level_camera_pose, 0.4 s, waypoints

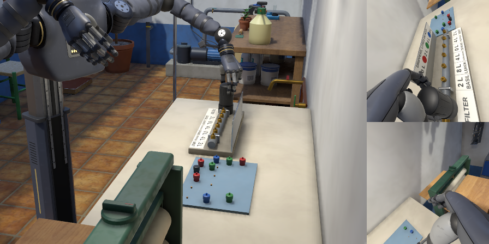R -179 246 1139, 71 67 23, 21 11 -97, 96, tips 15 -12 123, 21 106 124, 4 106 125, -13 107 122, -28 104 102. L 186 563 1824, -1 100 0, -30 -1 95, 66, tips 15 -6 124, 24 -87 126, 7 -87 125, -10 -40 65, -22 -39 58. Base. Camera 696, 0 36 93, 100 -1 0
R455562535571567523521511403096t500500500i500500500m500500500r500500500l500500500 L546641706499600500470499595066t500500500i500500500m500500500r500500500l500500500 B500500500

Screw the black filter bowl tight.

L547641706500600501430500571066r500499501l501500500
